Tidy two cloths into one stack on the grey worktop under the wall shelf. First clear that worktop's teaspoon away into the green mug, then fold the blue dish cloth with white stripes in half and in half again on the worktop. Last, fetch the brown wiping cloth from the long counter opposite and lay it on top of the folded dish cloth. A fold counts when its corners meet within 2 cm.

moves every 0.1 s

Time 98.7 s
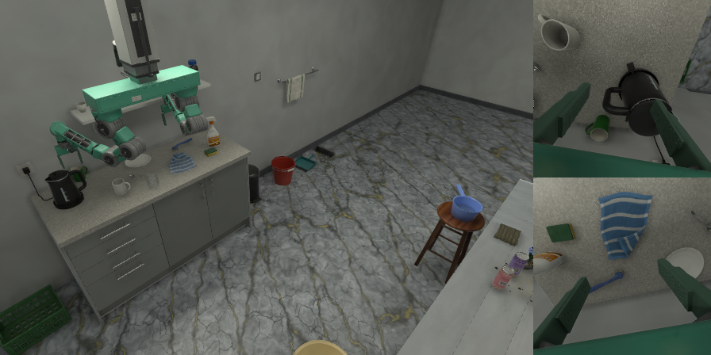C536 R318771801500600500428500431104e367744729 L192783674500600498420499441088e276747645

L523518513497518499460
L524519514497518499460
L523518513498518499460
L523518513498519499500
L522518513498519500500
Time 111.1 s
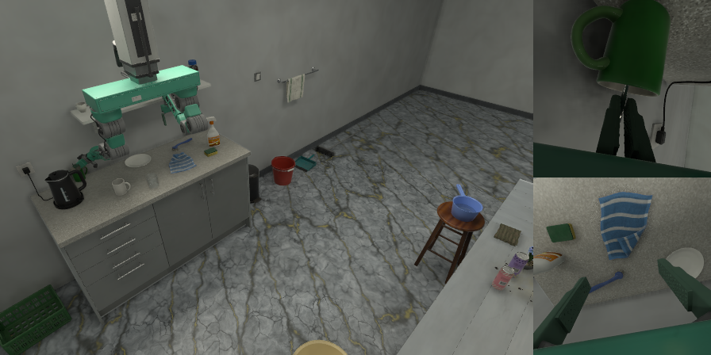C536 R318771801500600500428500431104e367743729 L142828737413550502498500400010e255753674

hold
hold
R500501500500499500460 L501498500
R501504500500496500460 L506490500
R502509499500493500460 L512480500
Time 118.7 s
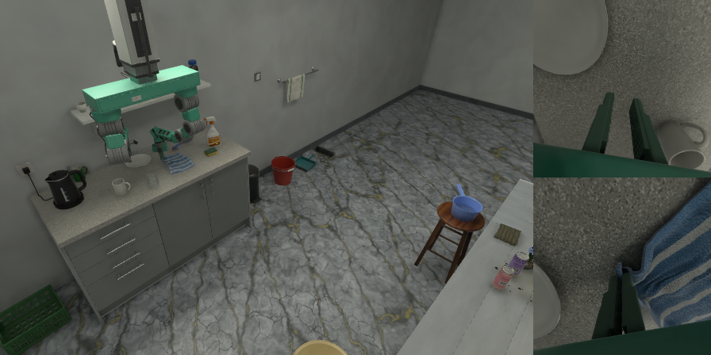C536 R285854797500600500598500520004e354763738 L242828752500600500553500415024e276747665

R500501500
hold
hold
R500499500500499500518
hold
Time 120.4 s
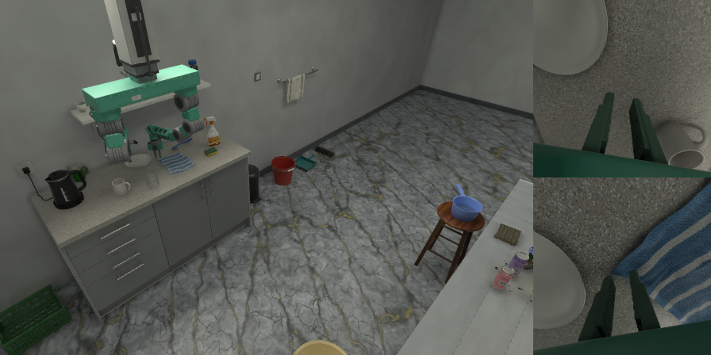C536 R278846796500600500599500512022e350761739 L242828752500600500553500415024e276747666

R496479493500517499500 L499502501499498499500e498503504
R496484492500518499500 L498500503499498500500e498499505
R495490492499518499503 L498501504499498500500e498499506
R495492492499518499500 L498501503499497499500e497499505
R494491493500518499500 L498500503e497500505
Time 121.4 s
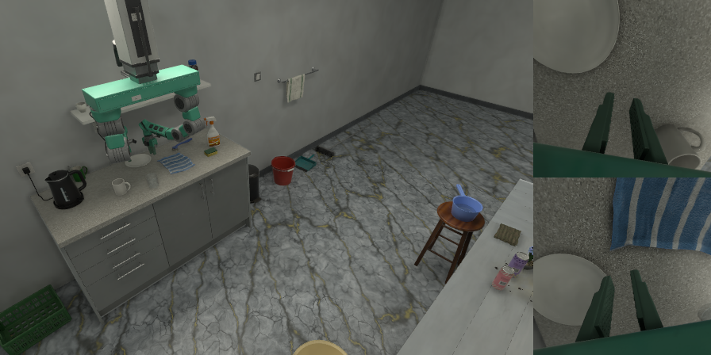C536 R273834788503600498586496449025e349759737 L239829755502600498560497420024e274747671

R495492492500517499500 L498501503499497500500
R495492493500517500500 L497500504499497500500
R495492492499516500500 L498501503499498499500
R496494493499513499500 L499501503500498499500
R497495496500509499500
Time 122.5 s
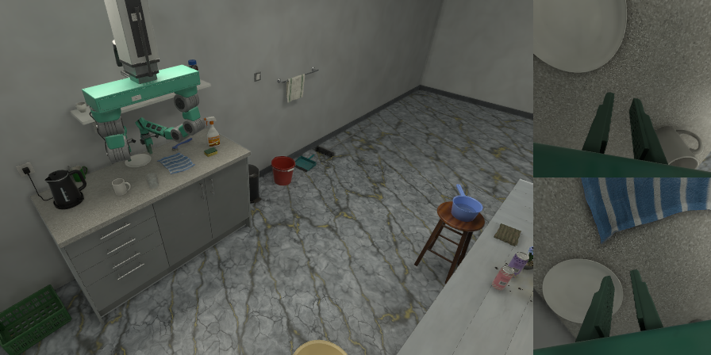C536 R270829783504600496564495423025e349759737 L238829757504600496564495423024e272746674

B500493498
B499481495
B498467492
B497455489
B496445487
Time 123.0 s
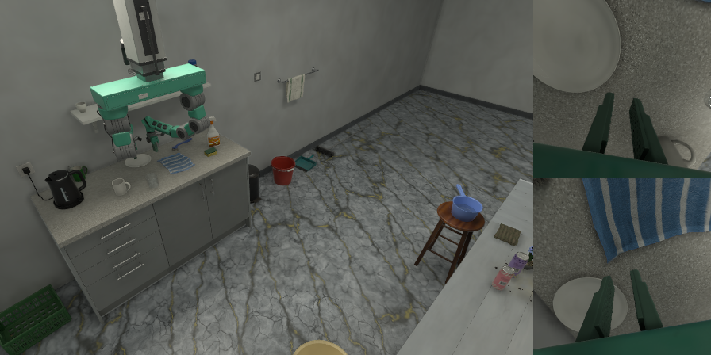C536 R281829792504600496563495422025e359759745 L249829767504600496562495422024e282746683

R501500501 B496440486
B496439486
B497443486
B497449487
B497458490
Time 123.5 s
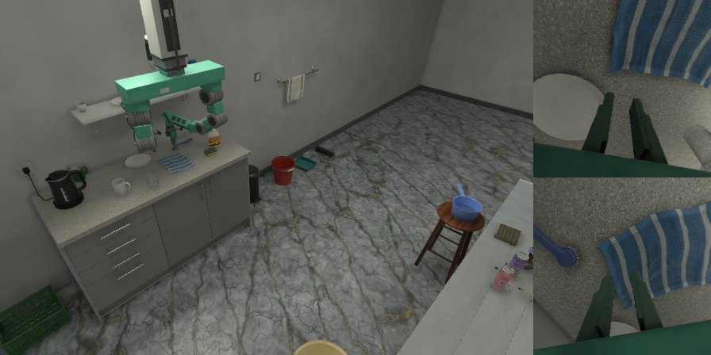C536 R312829815503600496558495419025e387759763 L278829791503600496558495419024e306746706

B498471493
B499485496
hold
hold
hold
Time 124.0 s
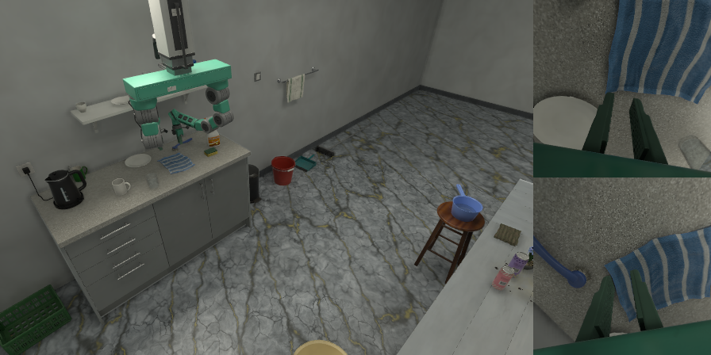C536 R320829820503600496557495418025e394759767 L286829796503600496557495418024e312746711

hold
hold
hold
R496510501500499500500 L497510500500499500500
R491522501500498500500 L493522499500498500500
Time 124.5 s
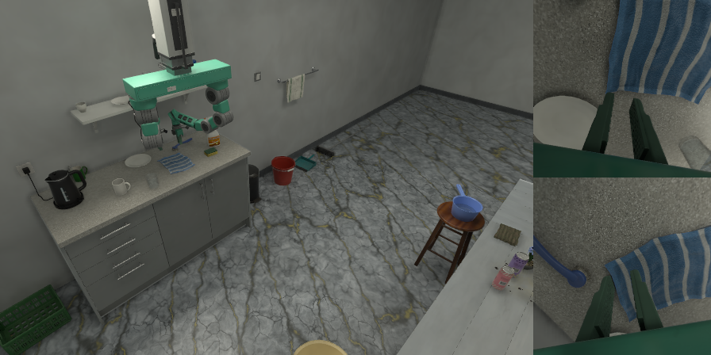C536 R319831820503600496558495418025e393759767 L286831797503600496557495418024e312746711

R486534501500497500500 L489535498500497500500
R483540502500497500500 L487540499500496500500
R484541503500497501500 L487541498500496500500
R487535503500497501500 L489534499500497500500
R493526501 L494526499
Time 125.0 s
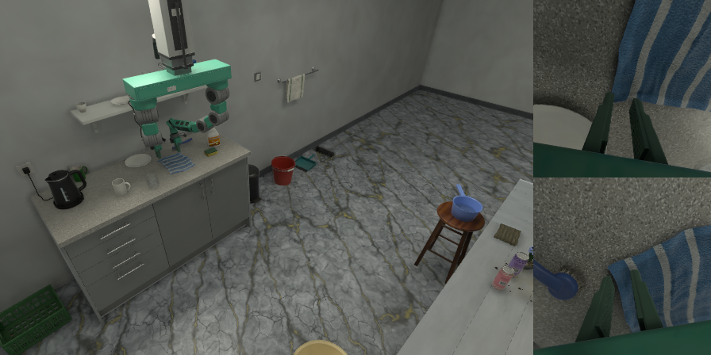C536 R312850821504600496562494422025e384760773 L280850796504600495562494422024e308751717

R496518501 L497519500501499501500
R498514500e498499501 L500515500e500509501
R500515500500499500491 L500514500500500500492
R500509500 L500508501
R500505500500500500490 L500505500500500500490
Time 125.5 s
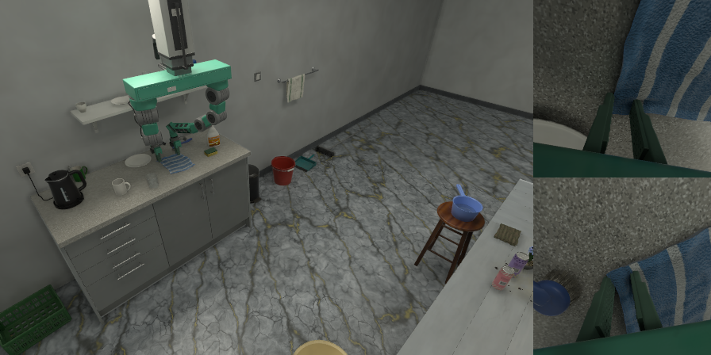C536 R310857822503600496563495423024e381759775 L278857796503600496563495422023e307753719

hold
R502506498 L502506496500500500490
R503506498499500500490 L502505496499500500492
R503505497500500500493 L502505496499500500494
R503505498500500500495
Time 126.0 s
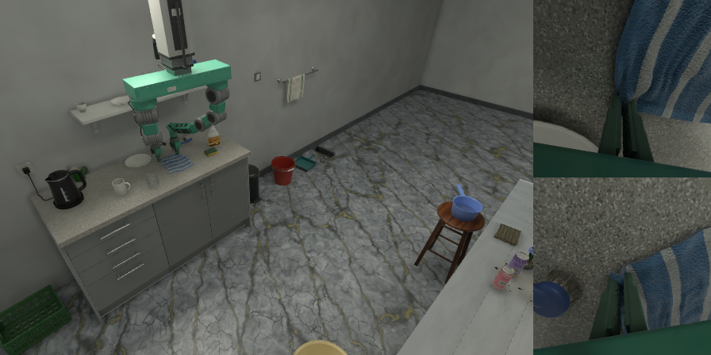C536 R310858822503600496563495422006e381760775 L278858797503600496563495422005e307753719

hold
hold
hold
R509494491 L508494490500500500500
R516483484501500500490 L514484482
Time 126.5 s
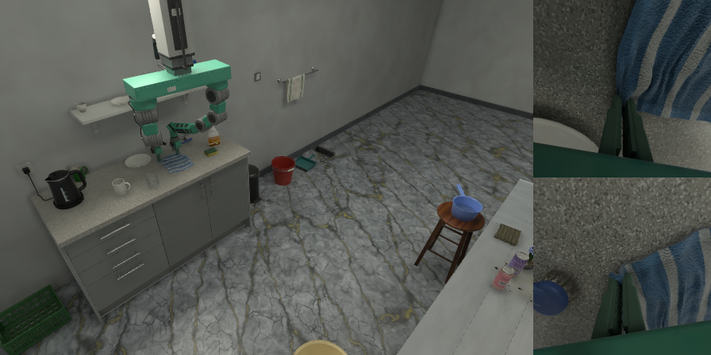C536 R312856820503600496563495422004e383760774 L280856794503600497563496422005e308754717

R521473476502500501500 L520474476501501501500
R521467476502501501500 L520467477502501501500
R522465474502501501500 L522466475502500502500
R524470472502500501500 L524471473502500502500
R527479469502500502500 L527480470502501502500
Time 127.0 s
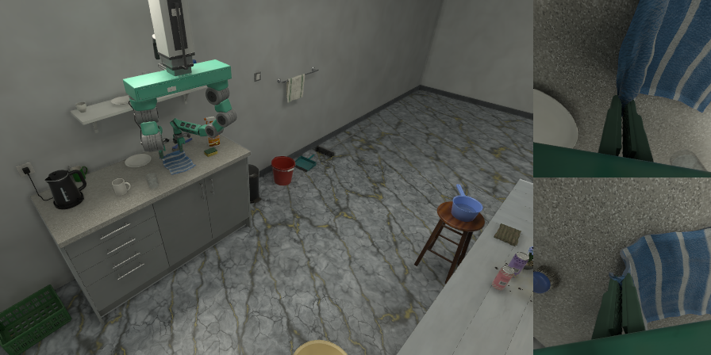C536 R324840806500600501562501422004e402764759 L292840781500600501562501422005e318755695

R528490468502501502500 L527490468502501502500
R528502468502501502500 L527502468502500501500
R527510469502501501500 L526510470502500501500
R524514473502501501500 L523514474502501502500
R519512478502500502500 L519512478
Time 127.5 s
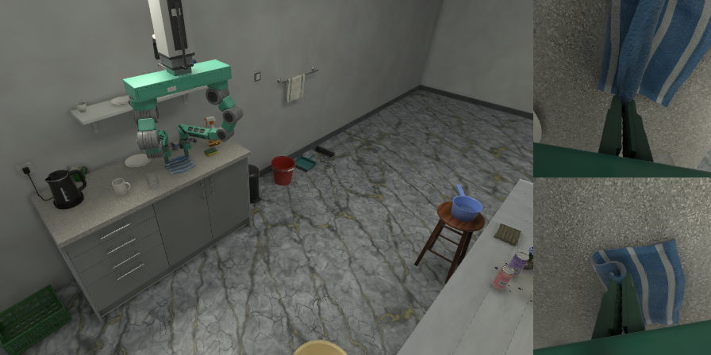C536 R337843790497600504561505421004e422764748 L305843765496600505561506421005e324754674

R511508487 L511508487
R504503496
hold
hold
hold
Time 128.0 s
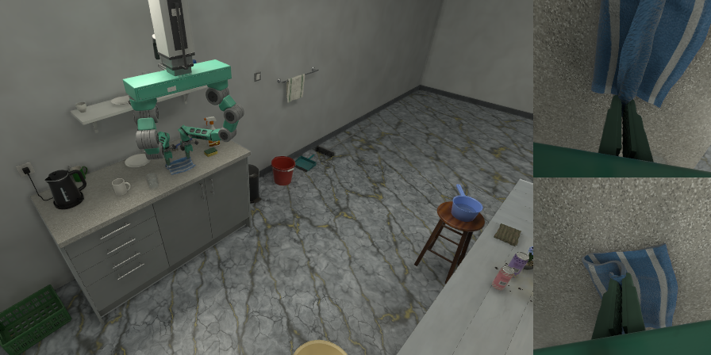C536 R339844788496600505561506421004e427764746 L307844763496600505561506421005e324755671

hold
R499500500 L500500500
hold
hold
hold
R504505493501502500500 L503505495501501501500
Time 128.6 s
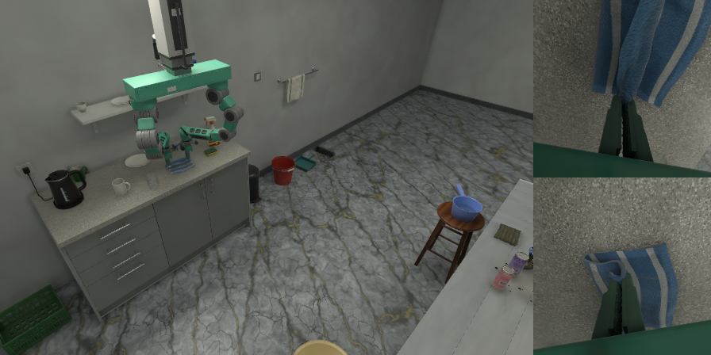C536 R339844788496600505561506421004e426764747 L307844763497600505561506421005e324755671

R508510487501503500500 L506509490501503501500
R512513482501503501500e508499498 L509513485501503500500e501505486
R511512483501504501500 L508512487501504500500
R511511484501504501500 L508512488501504501500
R509511485501503501500 L507510489501503501500
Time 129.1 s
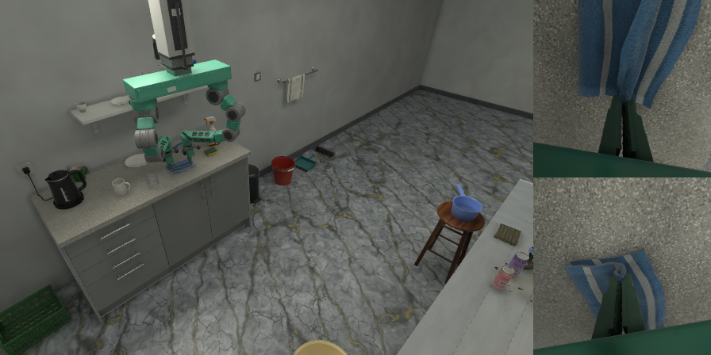C536 R344850781496600507557508418004e433763745 L310849758496600507557508418005e325756664

R505507491 L504507492
hold
hold
R500500500
R501500500500500500518 L501500500500500500517
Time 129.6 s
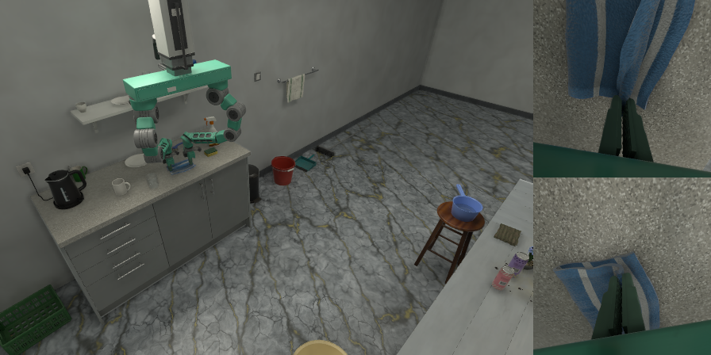C536 R346852778495600507555509417004e435763745 L312852755495600507555509417005e325756663

R500500500
hold
hold
hold
hold
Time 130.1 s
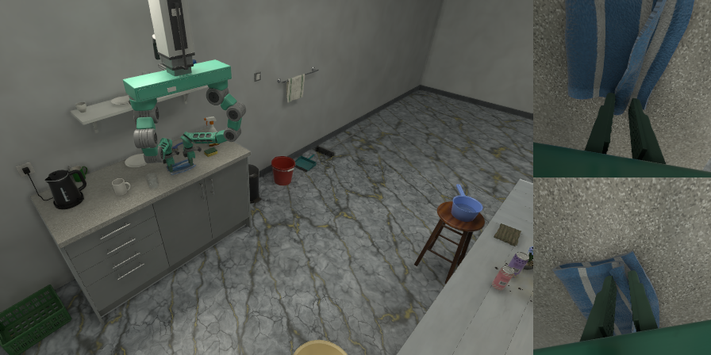C536 R346852778495600508555509417022e435763745 L312852755495600507555509417022e325756663

R501500499 L501501498
R506501491 L506502491
R511500483e507497500 L511500483e500502482
R512487482e519496500 L511486482e499503476
R508471488500499500508 L509471487500501500500e499501477
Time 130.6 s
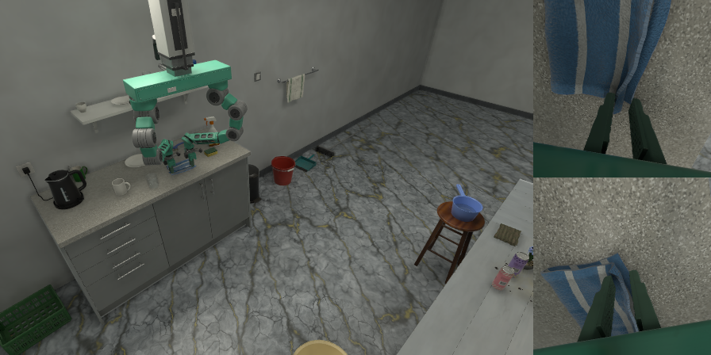C536 R349850772495600508555509417022e440762745 L315850750495600507555509417022e325756656

R503466495500493500500 L509466490500505500500
R499471500500486500500 L511472488499509500500
R496481502500482500500 L513481486498511500500
R496488504500481500500 L514488487498511500500
R496492505500481500500 L514493487499512499500
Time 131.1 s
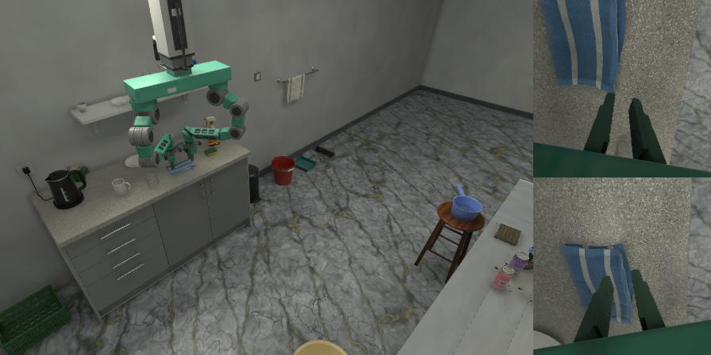C536 R349837772493600506574509433030e443759744 L321837743496600507542508410022e323754647

R496493504500481500500 L513494487499512499500
R495493503500480500500 L513494487499512499500
R496493504500481501500 L513493487499511500500
R496493504500481501500 L513493487499511500500
R496493504501481500500 L514493487498512500500
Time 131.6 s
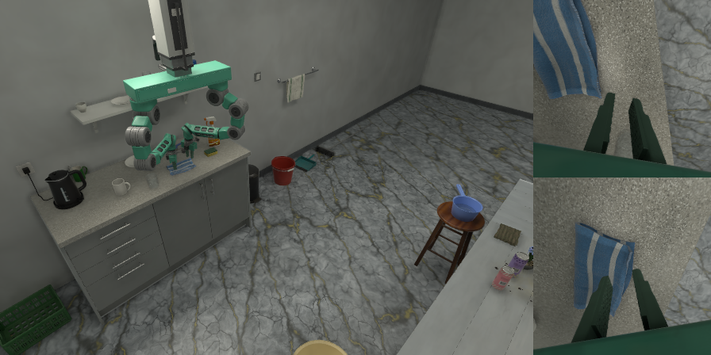C536 R347834774491600504591510459030e442758743 L328834737498600506524506403022e319755640

R495492504501481500500 L513493487498512499500
R496492504500481500500 L513493487499512499500
R497493503500481500500 L513494487499511500500
R496493504500480501500 L514494487499511500500
R496493504500480501500 L514493487499512500500
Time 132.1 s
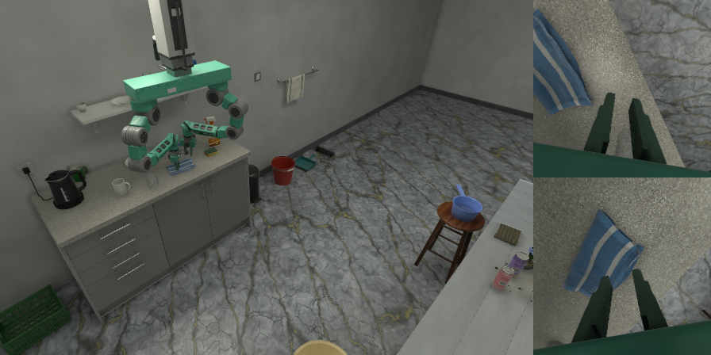C536 R345830776490599501599510494030e439758743 L335830730500600504503504400022e312754636

R496493503500481500500 L513493486498512500500
R496492504500481500500 L513493487498512500500
R496492504500481500500 L513493487499511500500
R496492504500481501500 L513493487499511500500
R496492503500481501500 L513493486499512500500
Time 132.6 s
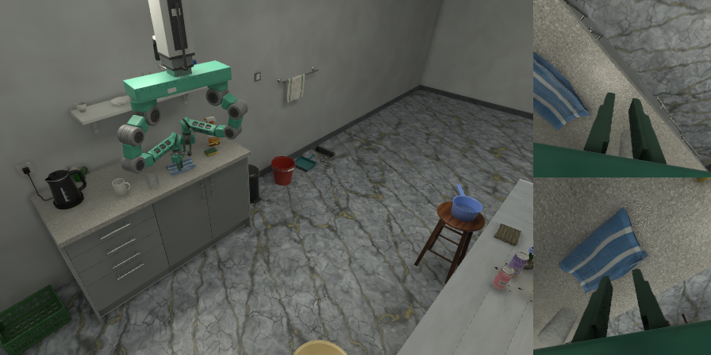C536 R342825778489599496594511533030e436757743 L343826722500600502479502402022e304754635

R497493504500481500500 L513494487499512500500
R497493504500481500500 L512494488498511500500
R497494503500484500500 L510494489498509500500
R498495502500488500500 L509495492499507499500
R499498501500493500500 L505498495500504500500
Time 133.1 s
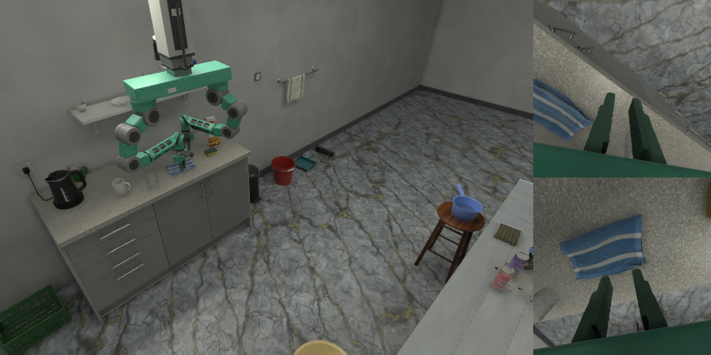C536 R341822780490599493581512558030e432757744 L348823717500600500462500407022e297753637

L502499498500502500500
hold
hold
R502512501 Le501494500
R504526503e501510498 Le501493500
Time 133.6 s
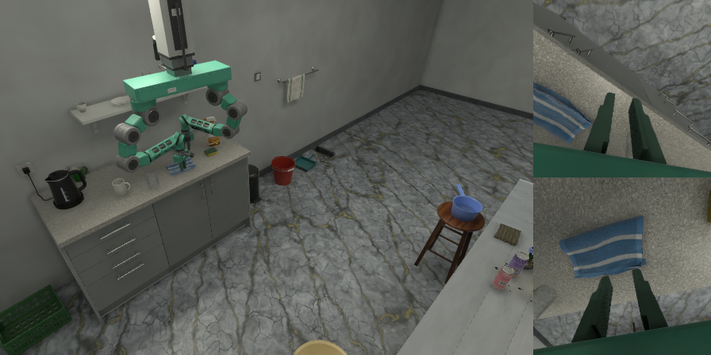C536 R341823780491599493578512561030e432757744 L349822716500600500459500409022e296752638

R506540505e501517498 Le500495500
R506548506
R507550505
R507547505
R505535504500500501500
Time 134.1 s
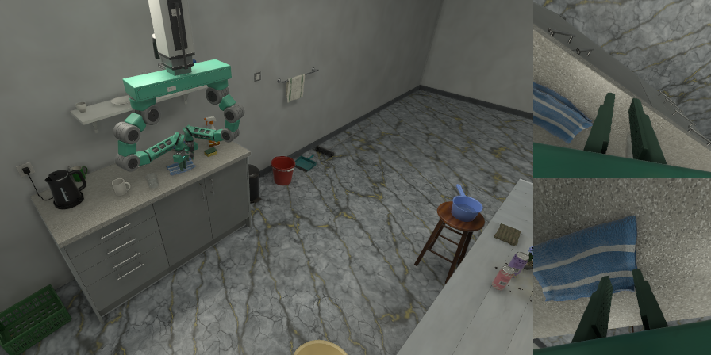C536 R344847783491599492578512561030e431764743 L349823716500600500459500409022e296751638

R503525502
R501518501
R500515500500500500493
R500509500
R500504500500500500490
